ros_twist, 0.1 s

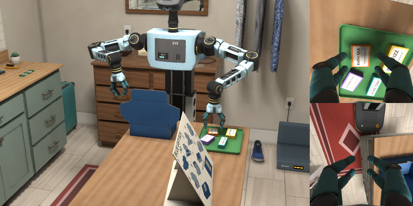R 338 -241 1019, -1 14 -99, -1 99 14, 26, tips 18 -21 131, 19 21 131, -19 21 131, -19 -22 131. L 398 341 918, -1 1 -100, -22 98 1, 67, tips 19 42 132, 19 -41 131, -19 -41 131, -19 41 131. Base. Camera 2436 726 1842, -88 -31 -36, -33 94 -1

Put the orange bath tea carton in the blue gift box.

right_twist: {linear: {x: 0.000, y: 0.000, z: 0.000}, angular: {x: 0.00, y: 0.00, z: 0.00}}
right_gripper: {position: 0.027}
right_thumb: {thumb_x: 0.000, thumb_y: 0.000, thumb_z: 0.000}
right_index: {index_x: 0.000, index_y: 0.000, index_z: 0.000}
right_middle: {middle_x: 0.000, middle_y: 0.000, middle_z: 0.000}
right_ring: {ring_x: 0.000, ring_y: 0.000, ring_z: 0.000}
left_twist: {linear: {x: -0.002, y: 0.002, z: -0.067}, angular: {x: 0.00, y: 0.00, z: 0.00}}
left_gripper: {position: 0.070}
left_thumb: {thumb_x: 0.000, thumb_y: 0.036, thumb_z: 0.000}
left_index: {index_x: 0.000, index_y: -0.061, index_z: 0.001}
left_middle: {middle_x: 0.000, middle_y: -0.049, middle_z: 0.000}
left_ring: {ring_x: 0.000, ring_y: 0.054, ring_z: 0.000}
cmd_vel: {linear: {x: 0.000, y: 0.000}, angular: {z: 0.00}}
